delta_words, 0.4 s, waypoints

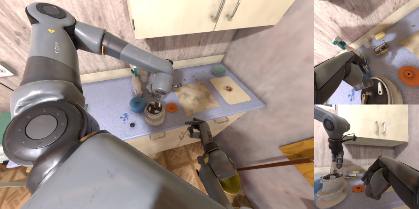R 161 504 242, -56 55 62, 30 -57 77, 0, tips 24 44 80, 23 47 124, 6 44 75, -13 40 67. L -8 484 407, 0 100 -1, 42 -1 -91, 22, tips 17 -27 124, 25 -66 125, 6 -66 125, -13 -40 66. Base. Head 30 54. Camera 644, 0 81 59, 100 0 0

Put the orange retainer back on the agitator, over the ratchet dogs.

R right 0t500500500i500500500m500499500r500499500 L right 5 down 32 tipaway 0 open 1t500501500i501500500m500499500r500500499 B500500500
